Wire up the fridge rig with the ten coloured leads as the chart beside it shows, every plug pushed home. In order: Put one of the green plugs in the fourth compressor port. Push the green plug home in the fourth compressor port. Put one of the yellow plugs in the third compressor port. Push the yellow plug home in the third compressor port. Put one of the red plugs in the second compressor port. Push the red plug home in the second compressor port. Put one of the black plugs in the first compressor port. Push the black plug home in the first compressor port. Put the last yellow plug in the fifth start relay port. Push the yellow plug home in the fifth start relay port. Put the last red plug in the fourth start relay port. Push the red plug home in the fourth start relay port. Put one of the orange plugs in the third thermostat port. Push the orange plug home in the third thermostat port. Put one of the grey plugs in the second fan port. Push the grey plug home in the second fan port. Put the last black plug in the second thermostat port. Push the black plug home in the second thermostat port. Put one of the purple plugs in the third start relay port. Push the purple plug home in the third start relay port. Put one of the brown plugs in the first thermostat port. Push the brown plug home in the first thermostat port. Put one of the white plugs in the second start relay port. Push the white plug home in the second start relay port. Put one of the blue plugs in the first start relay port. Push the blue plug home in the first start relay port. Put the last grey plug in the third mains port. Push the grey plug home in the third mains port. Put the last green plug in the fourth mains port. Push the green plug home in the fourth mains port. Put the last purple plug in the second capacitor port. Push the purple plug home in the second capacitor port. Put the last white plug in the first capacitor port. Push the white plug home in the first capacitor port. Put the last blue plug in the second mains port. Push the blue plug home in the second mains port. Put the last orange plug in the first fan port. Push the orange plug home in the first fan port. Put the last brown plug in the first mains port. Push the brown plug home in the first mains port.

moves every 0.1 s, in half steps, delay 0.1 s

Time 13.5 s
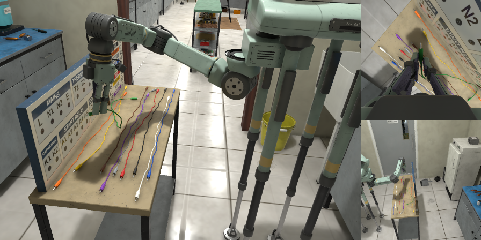C528 R442595459488599491436499577010e483563544

R515472617502526498500
R513486618502524498500
R512496620500524500500e560510579
R509500625500526500500e581492583
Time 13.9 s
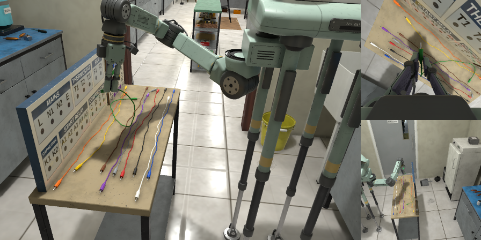C528 R446588484487599493451500587010e495561562

R508504623500526500500e588484573
R508512619502524500500e580502565
R506524620502524500500e572520558
R505540616500526500500e567532553
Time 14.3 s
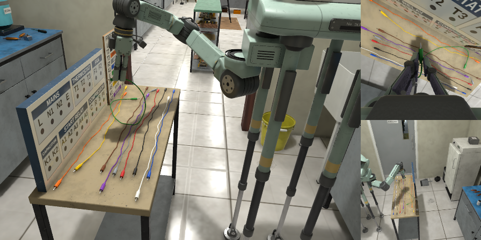C528 R449589510485599495469500595010e513561578

R501554608500526500500e564536548
R498572593500526500500
R495586579502524500500
R490598568500524500500
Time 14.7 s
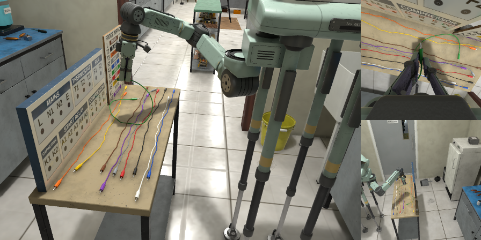C528 R450601533484599498488500599010e526570588

R486600556500522502500e527550519
R476594542500518502500e512540510
R465586528500516500500
R454562516500514500500
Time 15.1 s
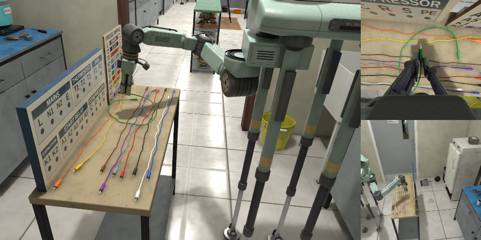C528 R447623546484599500504500600010e532581592

R448538507502510502500
R458514503
R469502501
R484498499
